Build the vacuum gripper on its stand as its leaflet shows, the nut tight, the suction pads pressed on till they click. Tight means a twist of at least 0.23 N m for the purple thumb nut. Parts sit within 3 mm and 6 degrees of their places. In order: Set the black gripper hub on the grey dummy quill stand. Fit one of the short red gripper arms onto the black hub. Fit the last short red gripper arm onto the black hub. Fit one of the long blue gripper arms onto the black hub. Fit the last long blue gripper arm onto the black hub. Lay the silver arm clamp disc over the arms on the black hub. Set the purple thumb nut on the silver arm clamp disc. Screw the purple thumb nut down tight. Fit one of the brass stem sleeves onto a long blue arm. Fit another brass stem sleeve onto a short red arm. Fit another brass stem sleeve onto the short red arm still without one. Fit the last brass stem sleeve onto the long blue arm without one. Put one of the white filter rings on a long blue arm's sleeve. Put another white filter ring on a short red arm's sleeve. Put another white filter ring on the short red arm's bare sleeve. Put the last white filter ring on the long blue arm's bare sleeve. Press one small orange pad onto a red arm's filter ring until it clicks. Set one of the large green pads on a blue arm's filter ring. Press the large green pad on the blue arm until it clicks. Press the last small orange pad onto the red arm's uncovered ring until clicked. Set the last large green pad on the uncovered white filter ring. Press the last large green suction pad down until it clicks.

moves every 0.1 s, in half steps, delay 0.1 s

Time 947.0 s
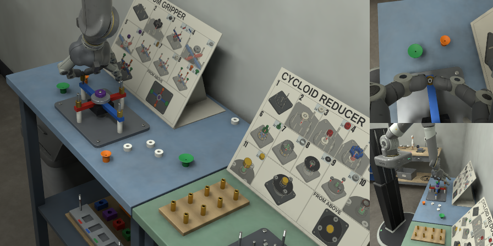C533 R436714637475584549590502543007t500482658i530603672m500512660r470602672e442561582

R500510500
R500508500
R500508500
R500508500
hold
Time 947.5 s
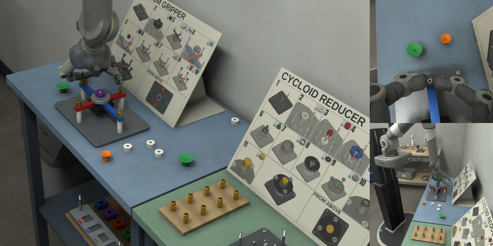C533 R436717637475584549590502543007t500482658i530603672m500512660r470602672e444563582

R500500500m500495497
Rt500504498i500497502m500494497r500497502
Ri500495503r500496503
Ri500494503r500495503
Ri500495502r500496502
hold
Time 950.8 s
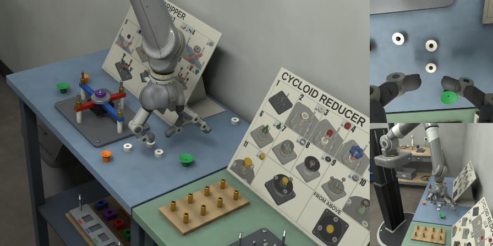C533 R495724572499600501588500548030t500472658i530625657m500526660r470624657e448569584

R500500500
hold
hold
hold
R500514500
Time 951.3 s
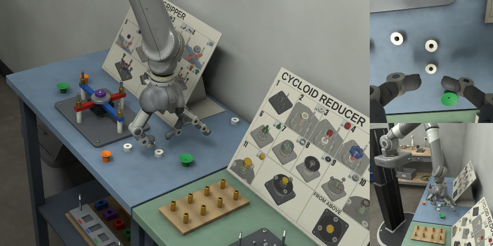C533 R495725572500600500588500548030t500472658i530625657m500526660r470624657e448570584

R500530500
R498538499
R500536500
R500528500e513522501
R500518500e508514502
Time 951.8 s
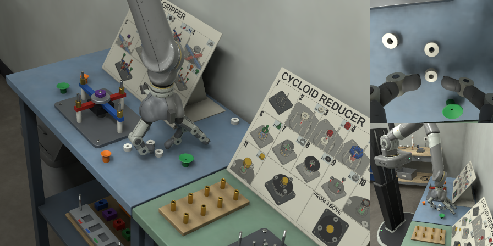C533 R495733572499600500588501548030t500472658i530625657m500526660r470624657e452575584

Re503506499
hold
R501500498
hold
R500500500t500505500m500496500
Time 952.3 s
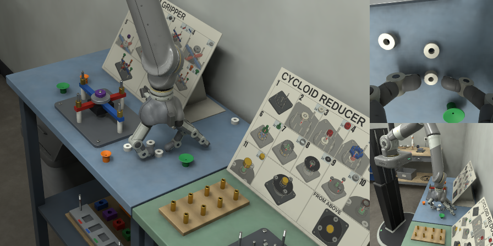C533 R495735572500600500588500548030t500472658i530625657m500526660r470624657e453577584

Rm500495500
R500500500500502500500t500505500
R500500500t500503500m500495500
Rt500503500m500495500
Rt500503500m500495500
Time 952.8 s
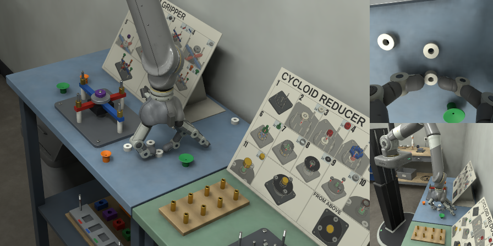C533 R495735572500600500588500547019t500477658i530625657m500520660r470624657e453577584

Rt500504500m500495500
Rt500501499m500497499
Rt500501498i500497503m500496497r500496503
Rt500503498i500496504m500494497r500494505
R500496500
R497474501i500497503r500496504
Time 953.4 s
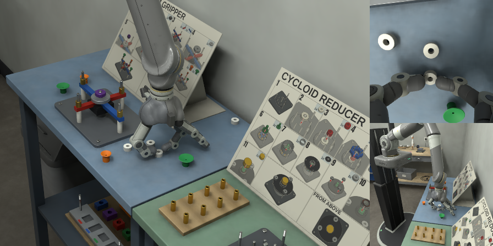C533 R495735572500600500588500547015t500478658i530624658m500517659r470622659e453577584

R495448504500498500500t500504498i500498501m500494498r500495504
R484424511t500505498i500498501m500493497r500494504
R470410522500498500500t500506497i500497502m500492496r500497502
R455414536499496502500i500493505m500491496r500496503
R439428547t500507497i500492505r500496503
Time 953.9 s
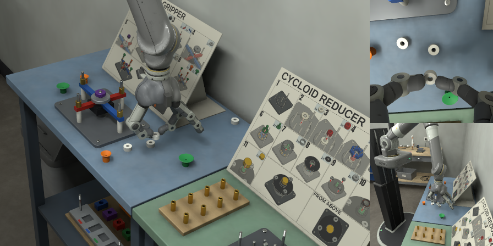C533 R492719574500600500588499548014t500478658i530618663m500516660r470613666e444564585

R429446555498496503500i500493505m500489495r500495503e427448540
R424462559t500508496i500495503r500496502e429460539
R428478557498496503500t500508496i500496503m500487494r500497502e443472531
R439492547t500509495i500496502m500487493r500497502e458484526
R461506530e481496519
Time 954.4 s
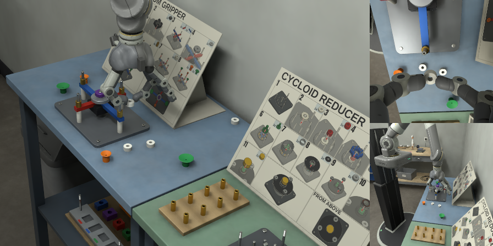C533 R475706588499600500586501551014t500479658i530609669m500516660r470608669e425550594

R479514515501498503500t500510495i500497502m500485492r500496502e498506511
R491510506e504506505
Rt500511494i500496502m500484491r500496502e502502501
hold
R500500500t500512494i500496502m500482490r500496502
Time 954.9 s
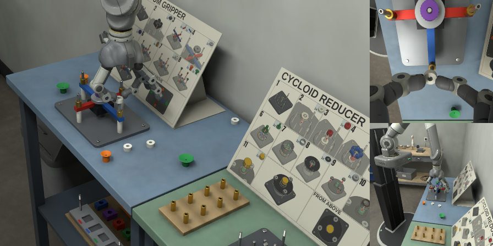C533 R467707594498600499585502552014t500479659i530604672m500516661r470603672e422550597

hold
R502502501t500512493i500496502m500481489r500496502
R503502502
R503504502t500513492i500496502m500480488r500496502
R502504501
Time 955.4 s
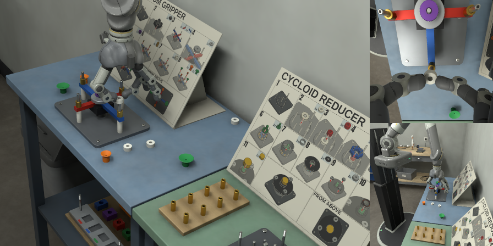C533 R467707594498600499585502552014t500479659i530598675m500516660r470598674e423551597

R500506500
R500508500
R500510500
R500510500
R500510500
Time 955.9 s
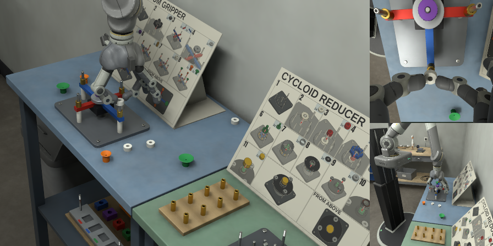C533 R468709594498600499585502552014t500479659i530596676m500516660r470596676e424552597

R500510500
R500510500
R500510500
R500510500
R500510500
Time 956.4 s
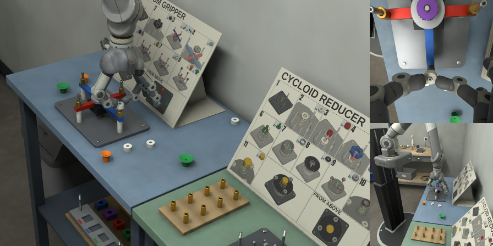C533 R468712594498600499585502552014t500479659i530596676m500516660r470596676e426554597

R500510500
R500510500
hold
hold
R500500500
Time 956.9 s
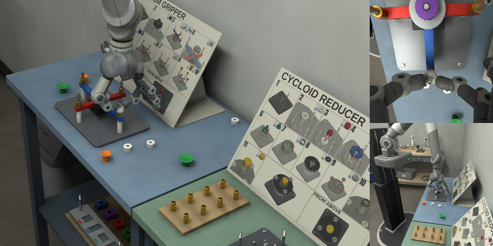C533 R468715594498600499585502552014t500479659i530596676m500516660r470596676e428555598

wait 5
Rt500507496m500489494
R500498500t500501500m500499500
Rt500499500m500501500
R500496500t500497500m500503500
R501482498500502500500t500495500m500505500
R501468494500506500500t500492500i500508496m500509500r500508496
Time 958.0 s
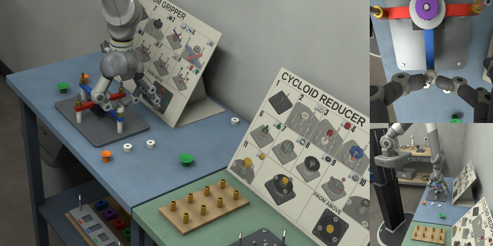C533 R468714594498600499585502552015t500478659i530596676m500517661r470596676e428555597

R508474479500520500500t500495499i500518490r500518490
R514494462499536497500i500520488r500520488
R522520445499552497500i500517488r500518488
R525542436501562498500i500512491r500512491
R523556444501552498500i500508493r500507494
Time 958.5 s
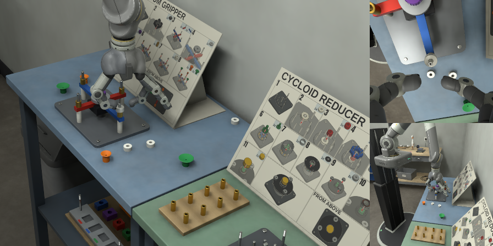C533 R470711586499600499596501528030t500472658i530616664m500526661r470617664e428554595

R517558461499536497500t500501500i500505496r500503497
R508546479499520497500r500504497
R502530492
R499514497500502500500r500503497
hold
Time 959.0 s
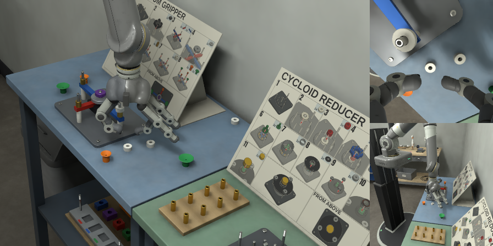C533 R474724577500600500600500498030t500472658i530625657m500526661r470623658e440563591

R499500502
hold
R500502500
R500514500
R500528500
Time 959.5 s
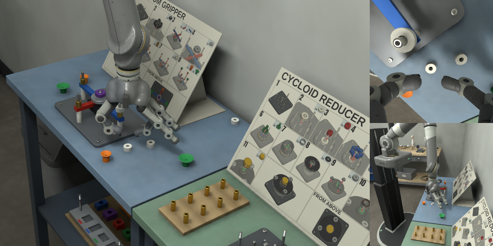C533 R474725577500600500600500497030t500472658i530624657m500526661r470624657e441564591

R500536500e525526490
R500538500501498498500e526526488
R500528500e521520489
R500518500e513512489
R500508500e507506493
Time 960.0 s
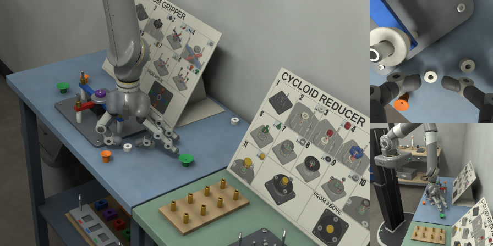C533 R474734577500600500600500498030t500472658i530624657m500526661r470624657e447570589

Re502502497
hold
hold
R500500500500502500500t500505500m500494499
hold
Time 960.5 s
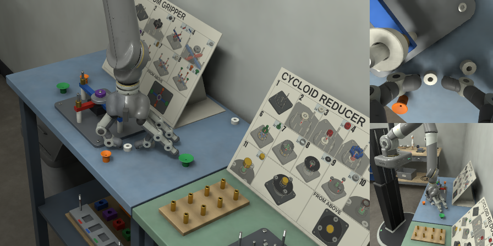C533 R474735577500600500600500498030t500473658i530624657m500526661r470624657e448571588

R500500500500502500500
R500500500t500503500m500495500
Rt500503500m500495500
Rt500503500m500495500
Rt500504500m500495500
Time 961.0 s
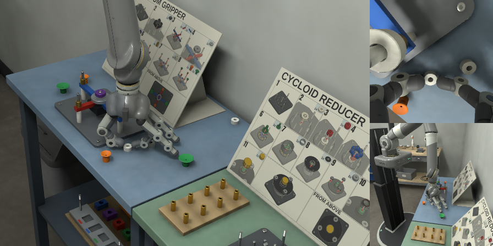C533 R474735577500600500600500496016t500478658i530624657m500518660r470624657e448571588

Rt500501499i500499501m500496498r500499501
Rt500502498i500496503m500495497r500496504
R500498500t500503498i500496504m500494497r500494505
R499480502500498500500t500504498i500495504
R496456502500496500500i500494504m500494498
